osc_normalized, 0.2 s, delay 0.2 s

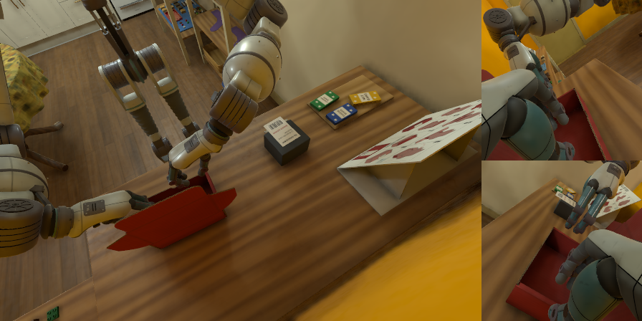R 614 -183 119, 0 8 -100, 9 99 8, 34, tips 21 31 153, 30 85 154, 6 86 154. L 599 6 148, -1 -18 -98, 7 98 -18, 30, tips 21 -33 154, 30 -83 155, 6 -84 154. Base. Camera 952 35 688, -49 18 -85, 50 86 -11

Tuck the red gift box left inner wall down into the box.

[0.006, 0.002, -0.127, -0.056, 0.002, 0.003, 0.43, 0.000, 0.000, 0.000, 0.000, 0.000, 0.000, 0.000, 0.000, 0.000, -0.038, -0.209, -0.001, 0.015, 0.001, 0.012, 0.73, 0.001, -0.018, 0.000, 0.000, 0.019, 0.000, 0.000, 0.014, 0.000, 0.000, 0.000, 0.000]
